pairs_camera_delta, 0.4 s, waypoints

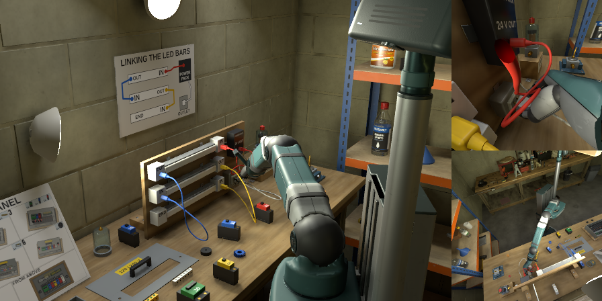R 55 116 1908, -57 55 61, 58 -25 77, 11, tips 14 28 124, 15 64 125, 6 45 63. Base. Camera 822, 0 -94 -33

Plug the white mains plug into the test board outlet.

position x=-16 y=-2 z=+6 rotation rx=-0.1 ry=-1.1 rz=-0.3 grip=-11 thumb thumb_x=+7 thumb_y=+40 thumb_z=-19 index index_x=+8 index_y=-39 index_z=-21 middle middle_x=+0 middle_y=+0 middle_z=+0 | base forward=+0 left=+0 turn_left=-0.1
